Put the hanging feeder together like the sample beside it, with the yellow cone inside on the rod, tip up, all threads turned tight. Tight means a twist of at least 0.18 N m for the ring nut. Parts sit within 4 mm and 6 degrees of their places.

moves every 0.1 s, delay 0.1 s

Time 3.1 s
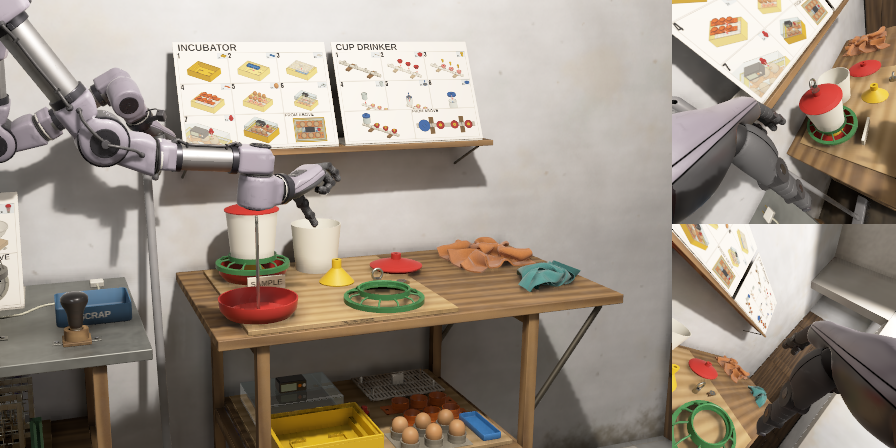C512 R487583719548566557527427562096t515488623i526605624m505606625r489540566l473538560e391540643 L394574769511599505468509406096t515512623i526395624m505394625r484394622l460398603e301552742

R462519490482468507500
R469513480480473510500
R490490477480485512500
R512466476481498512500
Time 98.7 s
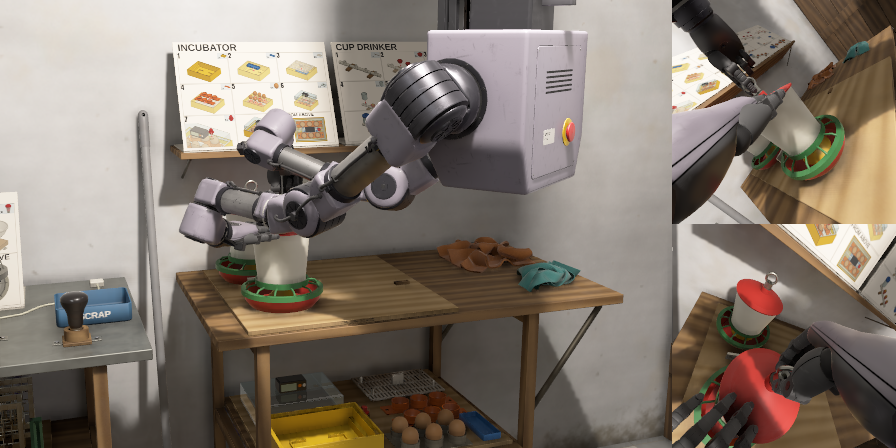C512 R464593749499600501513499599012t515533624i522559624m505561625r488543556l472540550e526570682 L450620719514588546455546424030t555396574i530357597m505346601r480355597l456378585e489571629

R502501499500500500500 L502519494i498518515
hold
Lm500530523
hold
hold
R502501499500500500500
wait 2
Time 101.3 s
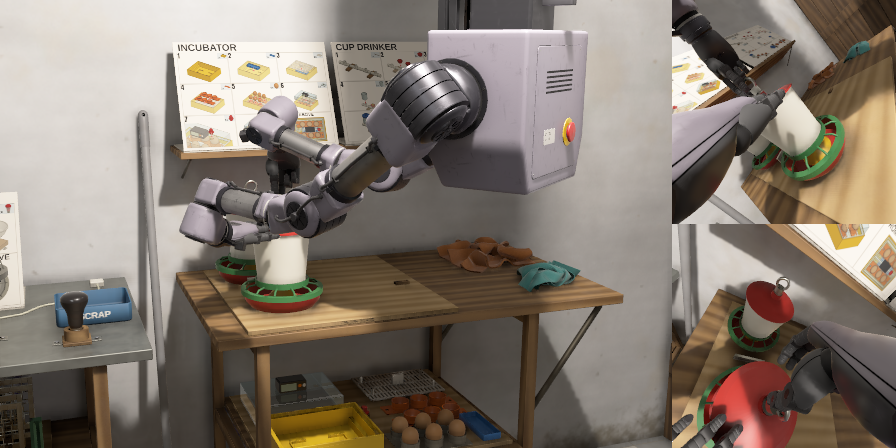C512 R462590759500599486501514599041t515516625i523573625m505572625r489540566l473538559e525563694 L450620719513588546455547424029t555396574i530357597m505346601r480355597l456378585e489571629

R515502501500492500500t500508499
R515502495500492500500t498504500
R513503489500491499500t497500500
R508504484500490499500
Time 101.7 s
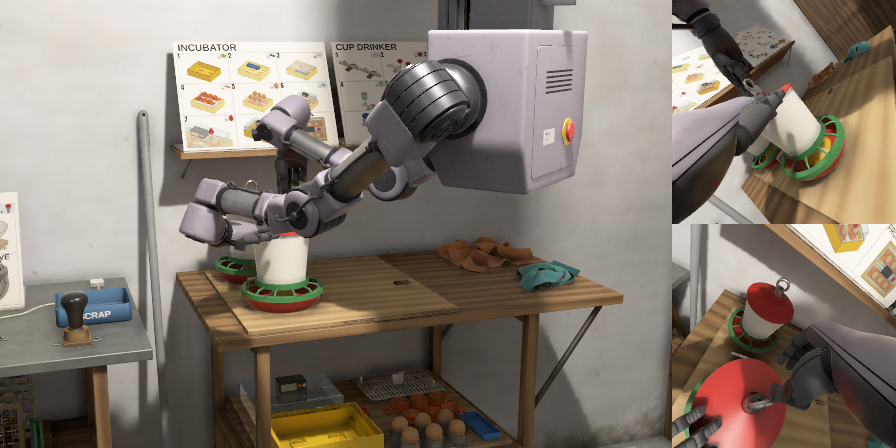C512 R467589760501599487490513599030t517527624i523572626m505572625r489540566l473538559e528568694 L450620719513588546455547424029t555396574i530357597m505346601r480355597l456378585e489571629

R501503481500489500500t497495501 Li498513512
R495502481499489500500t498493501
R490502484499489500500t500492501
R486502489500489500500t501493501
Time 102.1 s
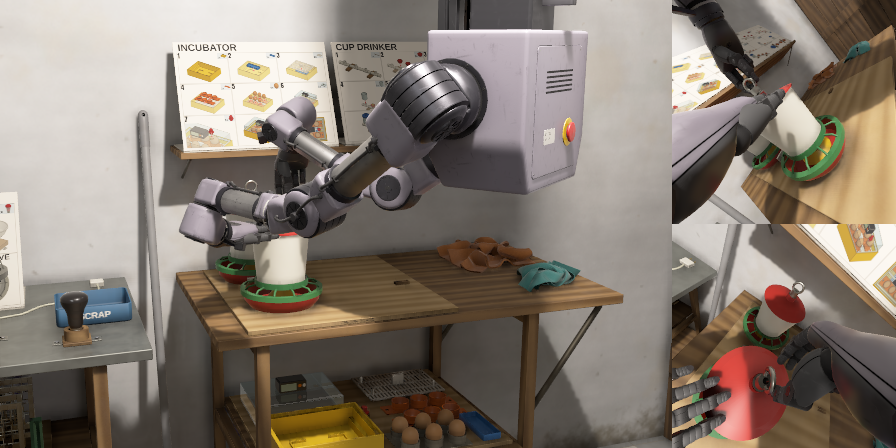C512 R467590753503599487475514596033t513524624i523572626m505572625r489540566l473538559e530572690 L450620719513588546456547424029t555396574i530357597m505346601r480355597l456378585e489571629

R484502495500488500500t502495501
R483501500500488500500
R486501506500488500500t503500500
R489501509500487500500t504502500
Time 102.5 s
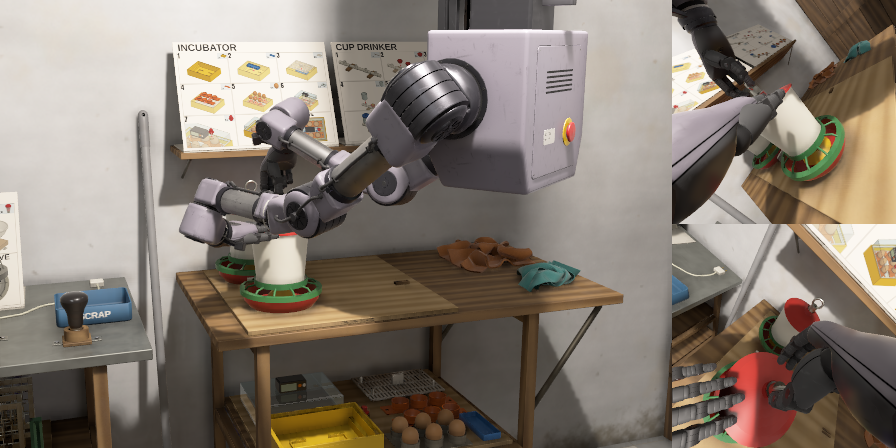C512 R460590752506599488458514590041t512516625i523572626m505572625r489540566l473538559e528569690 L450620719513588546456547423029t555396574i530357597m505346601r480355597l456378585e489571629

R495501512500487500500t504504499
R501501512500486501500t503507499 Li498512512
R507501510500486501500t501509499
R512501507500486500500t499510499
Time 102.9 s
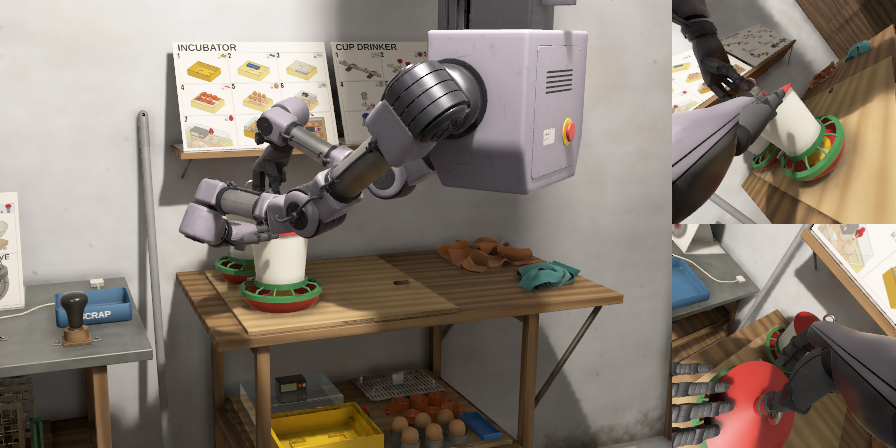C512 R457590757508599489441514579041t519516625i523572626m505572625r489540566l473538559e528567695 L450620719513588546456546423030t555396574i530357597m505346601r480355597l456378585e489571629

R516502502500485499500t495506499 Li498512511
R517503495500485500500t495501500 Li498511511
R514503488500485500500t495497501
R510504482499485500500t497494501 Li498512511
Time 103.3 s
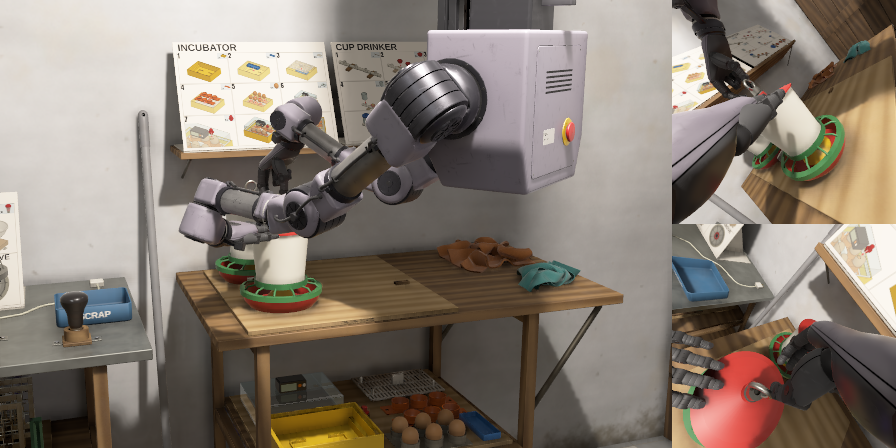C512 R463590757510599492423513563029t515528623i523572626m505572625r489540566l473538559e533572697 L450620719513588546456547423030t555396574i530357597m505346601r480355597l456378585e489571629

R504503480499485499500t499493501 Li498511510
R498502480500485499500t500493501
R492501482500485500500t501494501 Li498512511
R487502484499485500500t502496501
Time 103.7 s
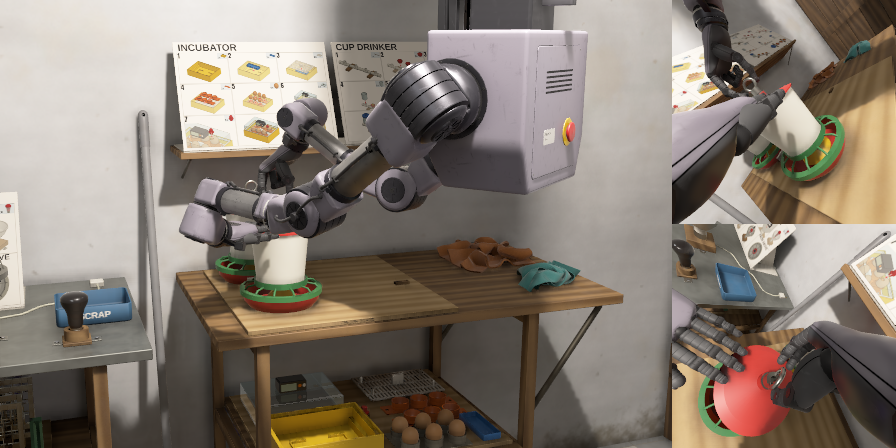C512 R463590750512599495412513546036t512521624i523572626m505572625r489540566l473538559e533574695 L450620719513588546456547423030t555396574i530357597m505346601r480355597l456378585e489571629

R485502491499486500500t504499500
R485501496500485500500t504502500
R487501502500485500500t504504499
R490501507500485500500t503506499
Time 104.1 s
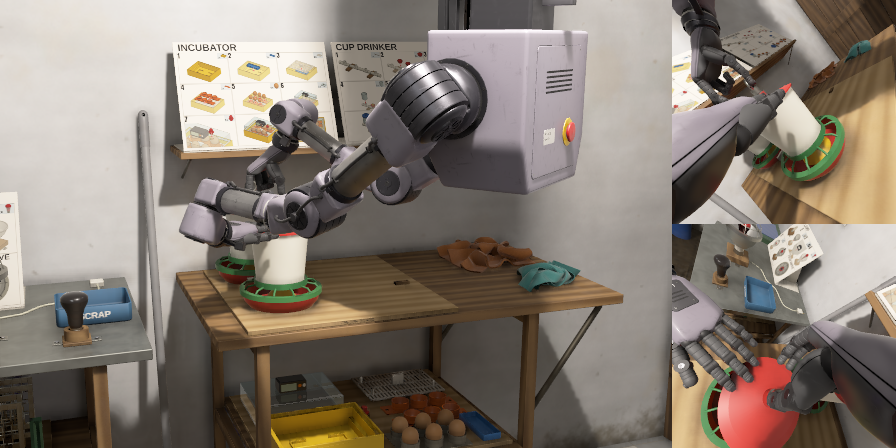C512 R456590748514599498404514522042t515515625i523572626m505572625r489540566l473538559e530568697 L450620719513588546456547423029t555396574i530357597m505346601r480355597l456378585e489571629

R496501510500486500500t501508499
R502501511500485501500t499509499 Li498511511
R509501511500485500500t496507499
R516502508500486500500t494501500
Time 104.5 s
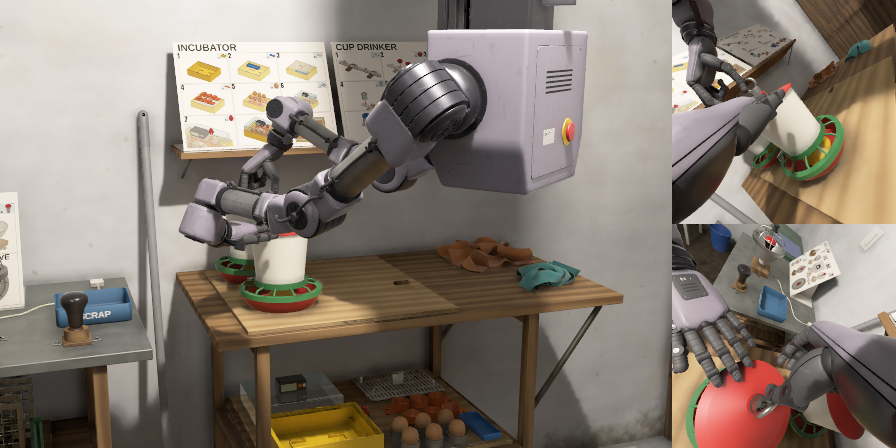C512 R454590751514599500401514504032t520525624i523572626m505572625r489540566l473538559e529564702 L449620719513588546456546423030t555396574i530357597m505346601r480355597l456378585e489571629

R519503501499486500500t494497501
R520504494499486500500t496494501
R518504488500486499500t498493501
R514503483500487499500t500493501
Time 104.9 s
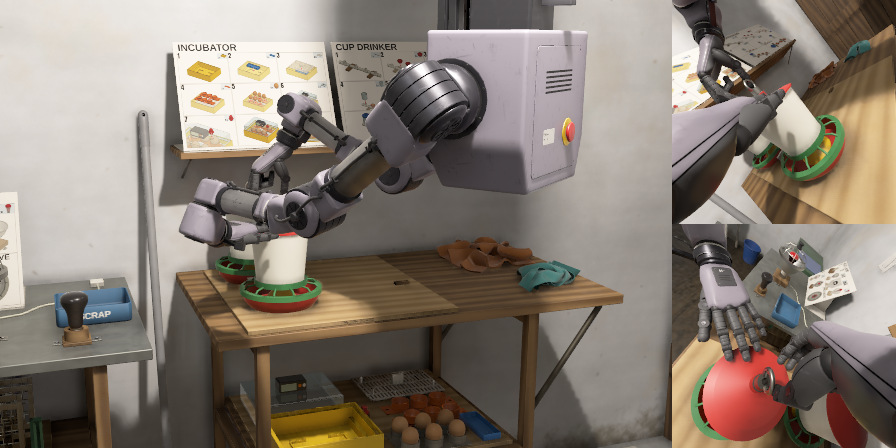C512 R461590752513599503402514484032t512526624i523572626m505572625r489540566l473538559e533566706 L449620719513588546456546423030t555396574i530357597m505346601r480355597l456378585e489571629

R507502480499487500500t502494501
R501502480499488500500t503497501
R495502482499488499500t504501500
R491501485500488499500t503504500
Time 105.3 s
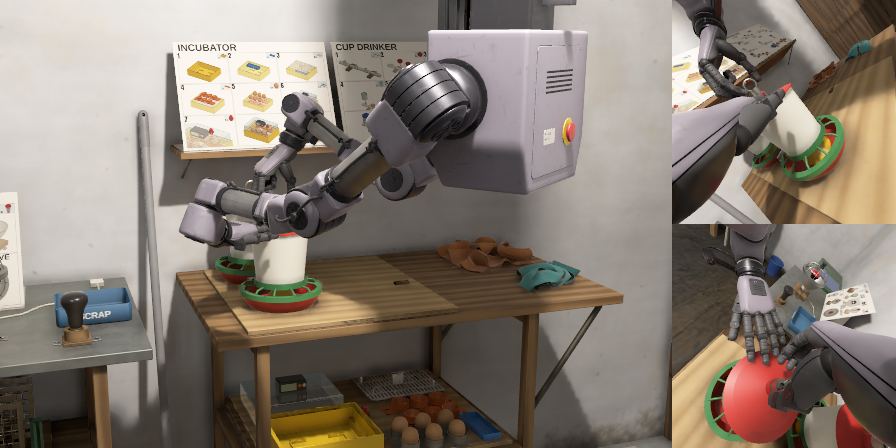C512 R463591745513599506407514465041t514516625i523572626m505572625r489540566l473538559e534569704 L450620719513588546456547423030t555396574i530357597m505346601r480355597l456378585e489571629

R489501492500489500500t501504500 L503519494
R488502496499490500500
R489501502499490500500
R493501506500492500500
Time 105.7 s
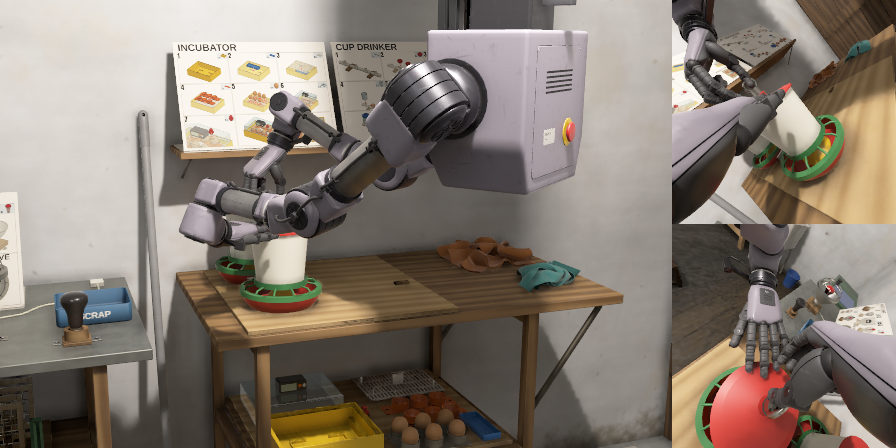C512 R456591743512599507415514448036t516521625i523572626m505572625r489540566l473538559e528561704 L449620719513588546456546423030t555396574i530357597m505346601r480355597l456378585e489571629

R497501504500496500500
Rt497499499
Rt496498499
hold
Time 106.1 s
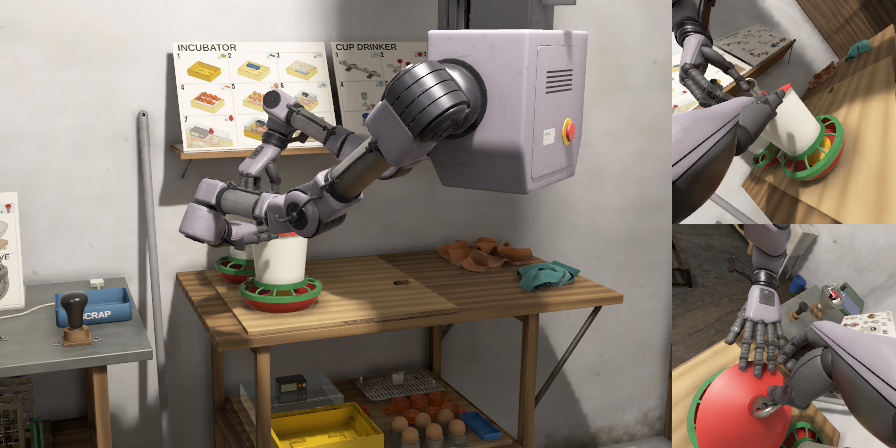C512 R455590744512599508417514445034t517524624i523572626m505572625r489540566l473538559e527558706 L449620719513588546456546423030t555396574i530357597m505346601r480355597l456378585e489571629

Rt496496500
R503502503500498500500
R504502509500494500500t496495500
R507502513500492500500
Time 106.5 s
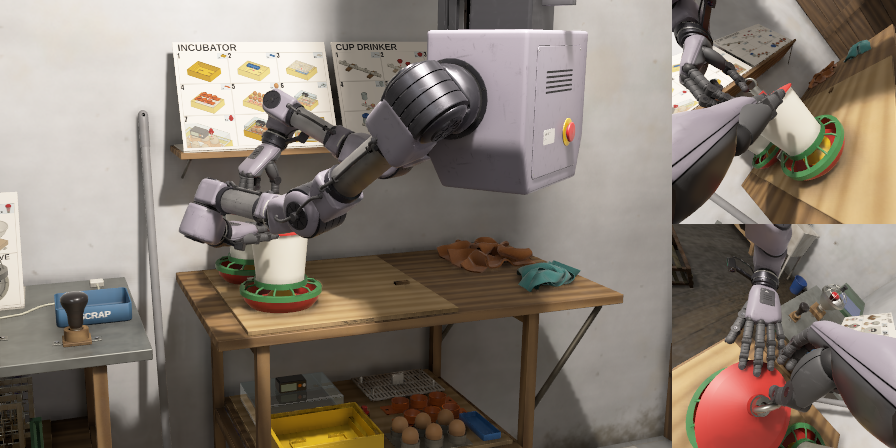C512 R455590744511599508419514443033t516524624i523572626m505572625r489540566l473538559e527557706 L449620719513588546456546423030t555396574i530357597m505346601r480355597l456378585e489571629

R512503513500493500500t497493501
R516503508500493500500
R519503502500494500500t501494501
R519503496500495500500
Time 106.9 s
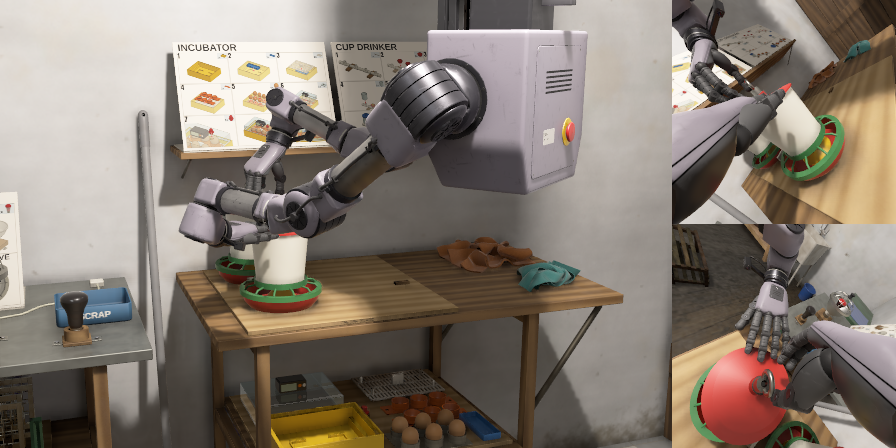C512 R459590749510599510426514435038t511520624i523572626m505572625r489540566l473538559e528554710 L449620719513588546456546423030t555396574i530357597m505346601r480355597l456378585e489571629

R517502490499495499500t503498501
R512502486498496500500t503501500
R507501486497497502500t502503500
R504500488496498504500t501504500
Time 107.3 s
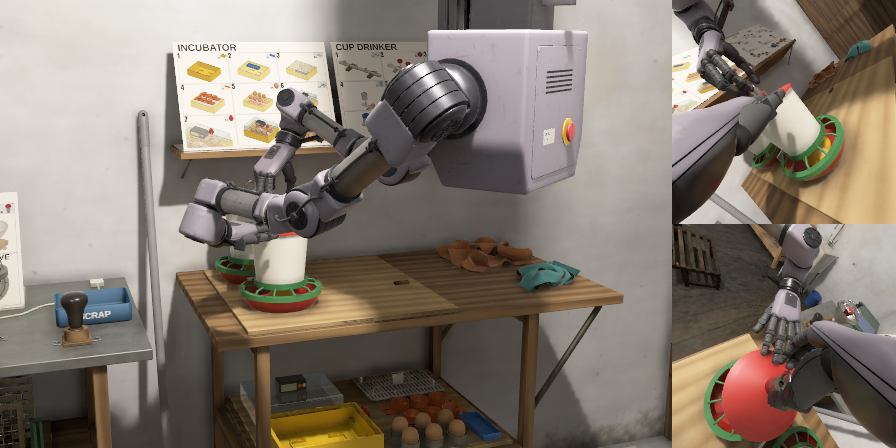C512 R465591746509599509430513430040t514518625i523572626m505572625r489540566l473538559e532561709 L449620719513588546456546423030t555396574i530357597m505346601r480355597l456378585e489571629

R502499491495498504500
R502502497495499504500t500502500
R505504505495500504500
R506507511496500503500
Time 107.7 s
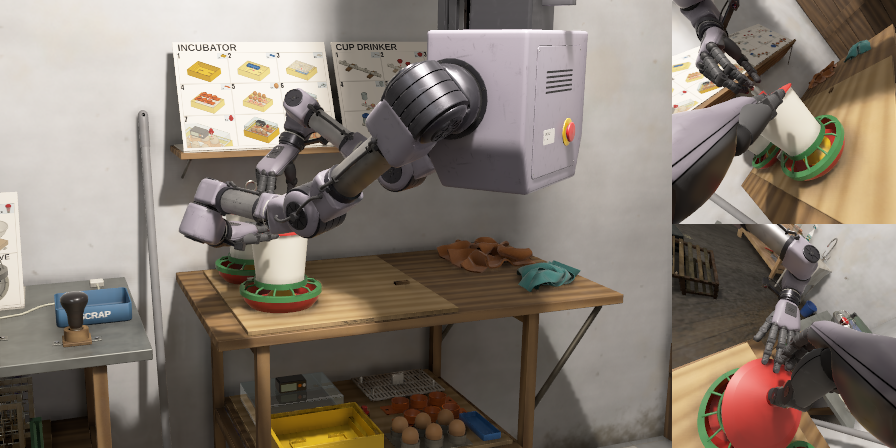C512 R465591743502600503431504428037t515521625i523572626m505572625r489540566l473538559e534565710 L449620719513588546456546423030t555396574i530357597m505346601r480355597l456378585e489571629

R503510513
R501510510
hold
hold
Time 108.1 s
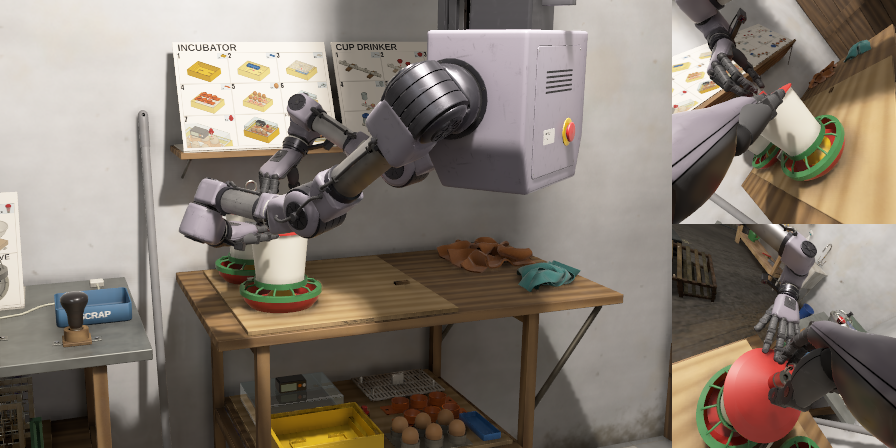C512 R466594749500600500431501428036t515521625i523572626m505572625r489540566l473538559e536563714 L449620719513588546456546423030t555396574i530357597m505346601r480355597l456378585e489571629

hold
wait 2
R502503497
R503503497
hold
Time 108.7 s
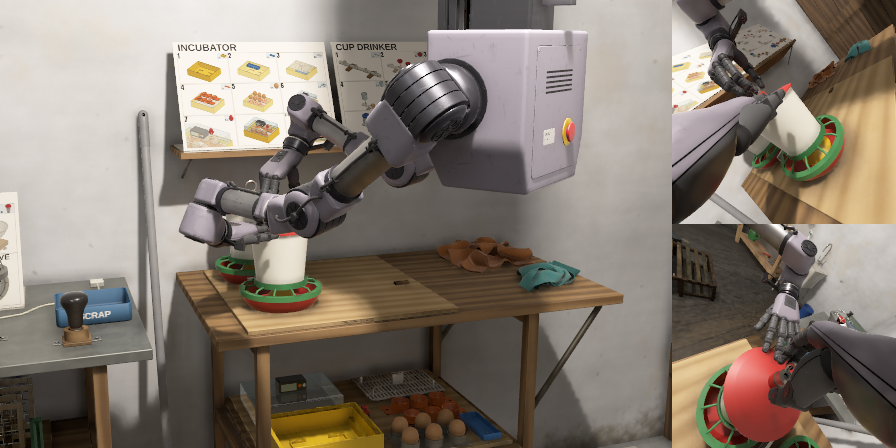C512 R466594749500600501431501428036t515521625i523572626m505572625r489540566l473538559e536563714 L449620719513588546456546423030t555396574i530357597m505346601r480355597l456378585e489571629

hold
hold
R501501498
R500501498500501500500
hold
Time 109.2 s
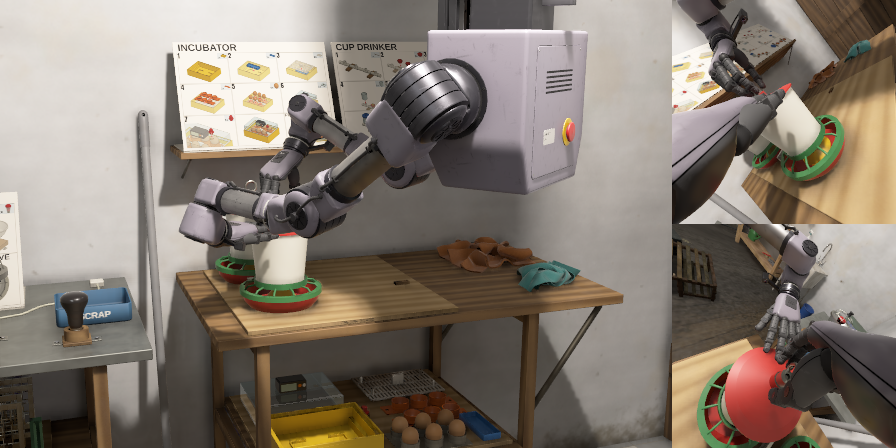C512 R466594748500600501431501428036t515521625i523572626m505572625r489540566l473538559e536564714 L449620719513588546456546423030t555396574i530357597m505346601r480355597l456378585e489571629

R500502498499501500500 Li498511511
R500502498499501500500
R500501499500504500500
R500501498500514500500
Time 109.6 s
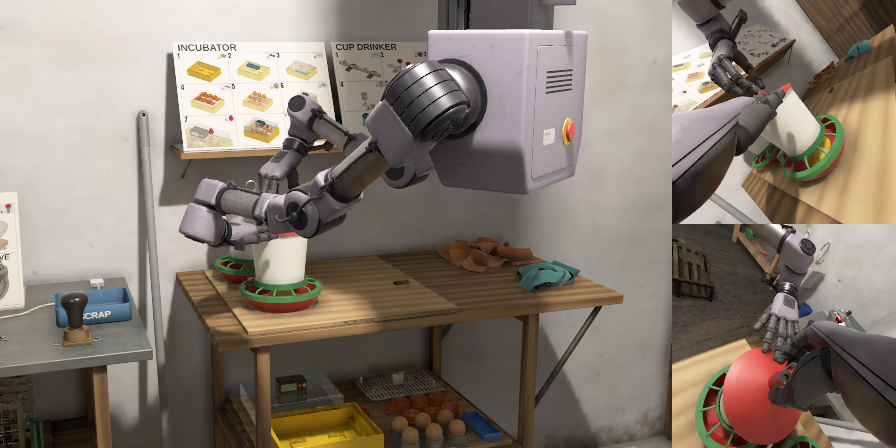C512 R465594748500600500429500429036t515521625i523572626m505572625r489540566l473538559e536563714 L449620719513588546456546423030t555396574i530357597m505346601r480355597l456378585e489571629

R500502498500526500500
R500502497500540500500
R500502497500549500500
R500502498500553500500
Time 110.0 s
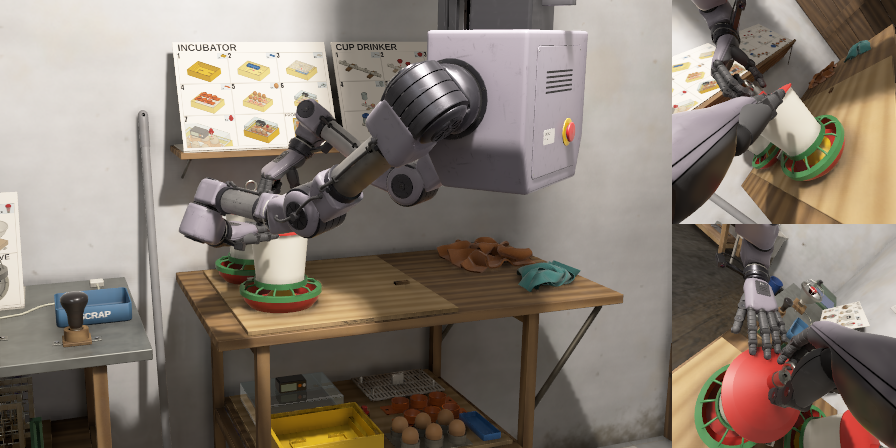C512 R464594748500600500405500468036t515521625i523572626m505572625r489540566l473538559e540572709 L449620719513588546456546423030t555396574i530357597m505346601r480355597l456378585e489571629

R500502499500553500500 Li498512510
R500501498500544500500
R500501498501534500500
R501501499501518500500 Li498513511
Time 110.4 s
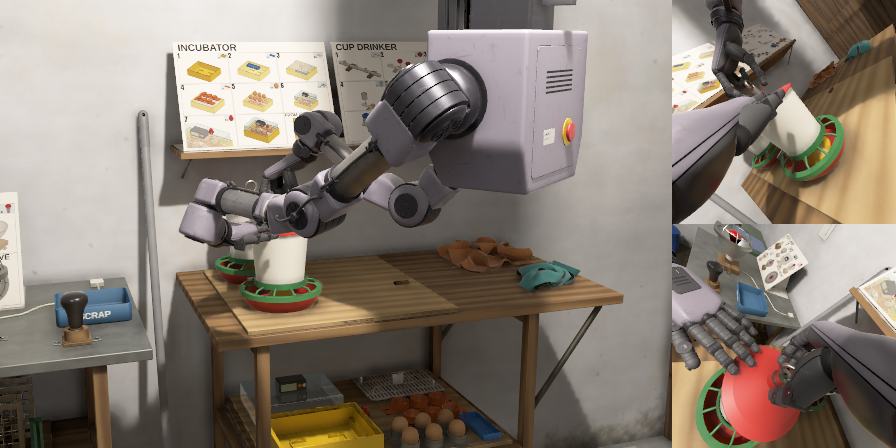C512 R464594748500600499407500537036t515521625i523572626m505572625r489540566l473538559e540581694 L449620719513588546456546423029t555396574i530357597m505346601r480355597l456378585e489571629

Li498512511
R501502498501501499500
R501502498 Li498511511
hold
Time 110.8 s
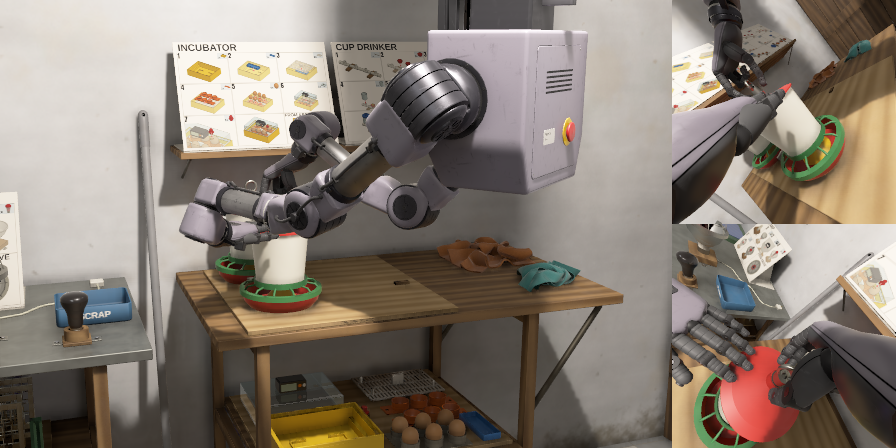C512 R464594748500600501412499547036t515521625i523572626m505572625r489540566l473538559e539582689 L449620719513588546456546423029t555396574i530358597m505346601r480355597l456378585e489571629

hold
Rt500504500i500495500m500498501 Li498512512
Rt500508500i499492500m500494501
R501502498499501500500t500510500i499490500m500491500
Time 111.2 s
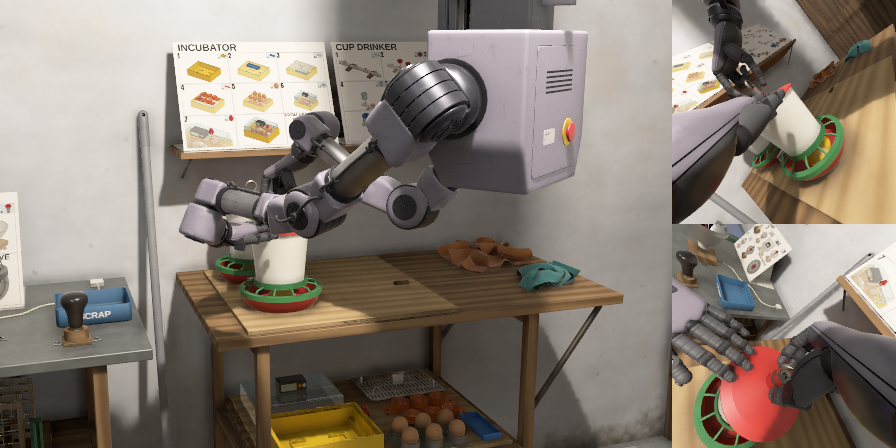C512 R464594749500600501412500547032t515523625i522570626m505571626r489540566l473538559e539582689 L449620719513588546456546423030t555396574i530357597m505346601r480355597l456378585e489571629

Rt500506500m500489500 Li498511511
Rt500505500i499494500m500494500
R502501498500501500500t500502499i500497499m500499499
R502501498t501513496i499493498m500495497r500500499l500500499
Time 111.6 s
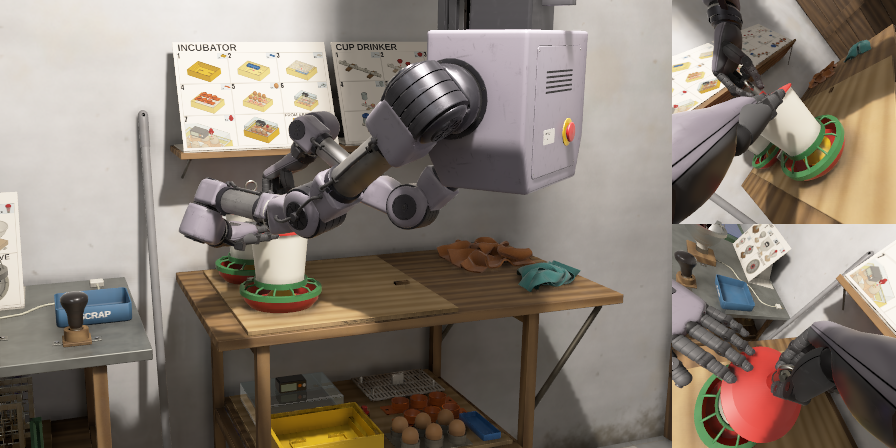C512 R464594748500600500412500548016t515530625i522561626m505562626r489540566l473538559e539582689 L449620719513588546456546423030t555396574i530357597m505346601r480355597l456378585e489571629

R502501498500503500500t502523492i499489496m500490495r500500497l500500497
R501501499500514500500t502517494i499491497m500491496
R501501499500527500500t502517494i499490496m500490496r500500497l500500498
R501501500500542499500r500500497l500500498
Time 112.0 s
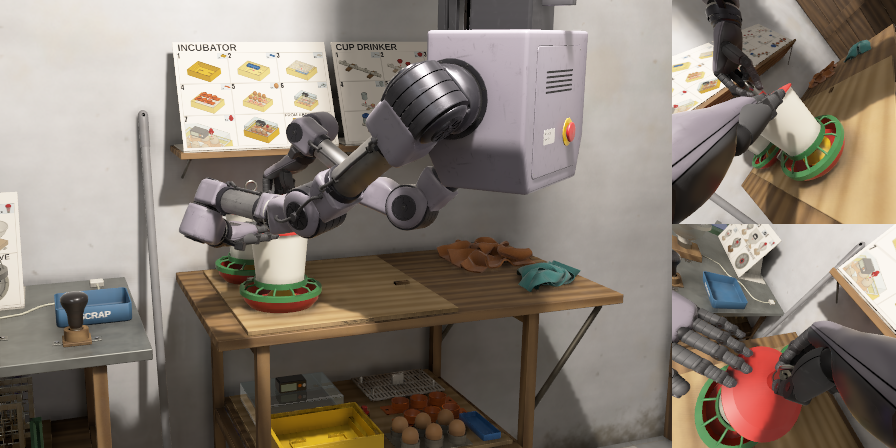C512 R464594748499600500420500560013t515533624i522559625m505562625r489540563l473538557e538582687 L449620719513588546456546423030t555396574i530357597m505346601r480355597l456378585e489571629

R501501501500552499500t502516495i499491497l500500498
R501501500500557499500t502519494i499490497m500490496r500500497l500500498
R502501500500557500500t502521492i499489496m500489495l500501498 Li498511512
R503501500501557500500t502523492i499488496m500488495r500501497l500501498
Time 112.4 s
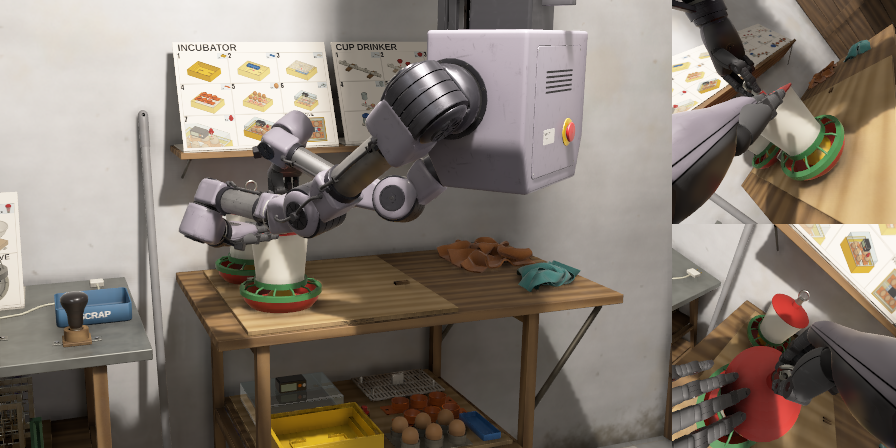C512 R463594749500600499483501599012t515533624i522559625m505562625r489540560l473538554e531576681 L449620719513588545456546423030t555396574i530357597m505346601r480355597l456378585e489571629

R503501500501556499500t502521492i499489496m500489495l500501498 Li498511511
R504501500500546499500t502519493r500501498l500501498 Li498515514
R504501500500535500500t502518494i499490497m500490496r500501499
R504501499500519500500t502517494i499491497m500491496r500501499l500501499 Li498513512
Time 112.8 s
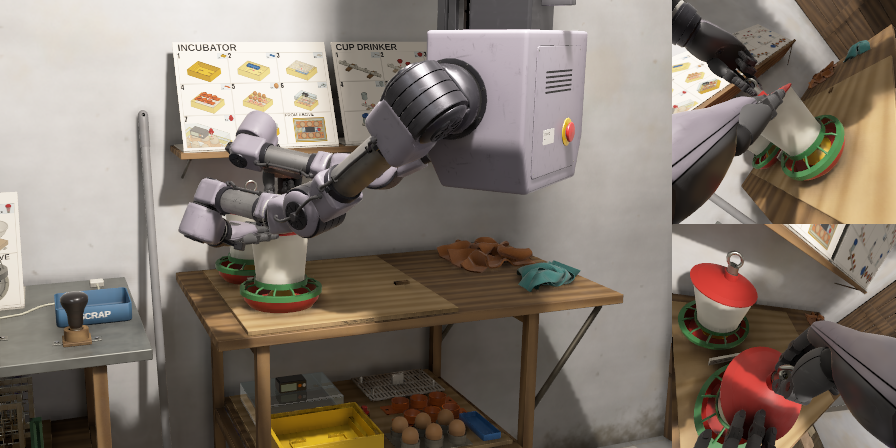C512 R463594750500600501554499584012t515533624i521559625m505562625r488541557l472539552e521560687 L449620719513588546456546423030t555396574i530357597m505346601r480355597l456378585e489571629

R504501498499508500500r500501499
Rt502516495i499492497m500492497r500501499 Li498512511
Rt502515495i499493497m500493497 Li498511510
hold
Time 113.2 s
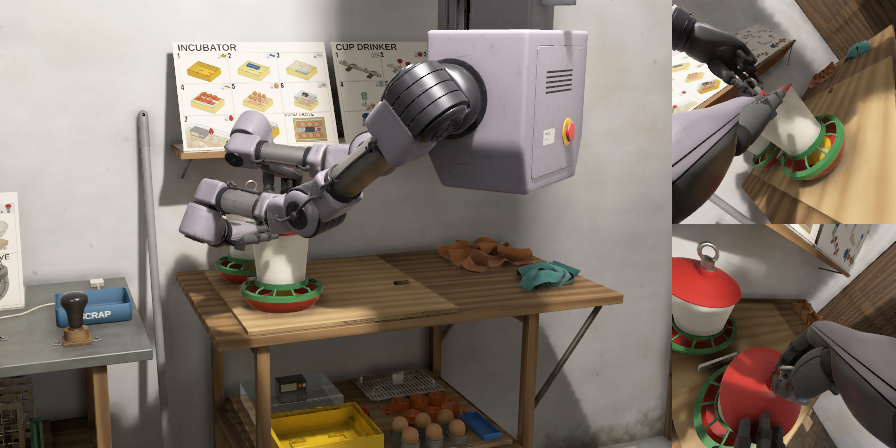C512 R464594750500600501564499577013t515532624i521559625m505561625r488543556l472540551e519554689 L450620719513588545456546423030t555396574i530357597m505346601r480355597l456378585e489571629

Rt501509497i500496498m500496498
R501501498499499500500t500502500i500499500m500499500
Rt500499500i500500501m500501500
R501502498499498500500i500501500
Rm500501500
